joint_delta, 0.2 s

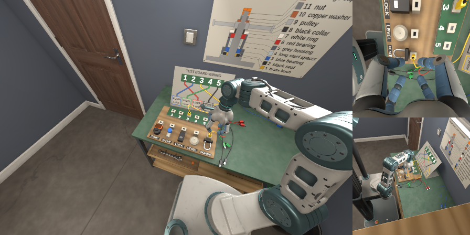R joints 61 -100 16 98 -6 68 86, 421 105 155, -4 1 -100, 74 -67 -4, 50, tips 0 -34 157, 35 0 157, 0 35 158, -35 0 157. Torso joints 561. Base. Head 20 52. Camera 10 188 706, 58 21 -79, 33 -94 0

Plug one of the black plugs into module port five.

R482611514464290580540501t500500500i499500500m500500500r500500500 B500500500
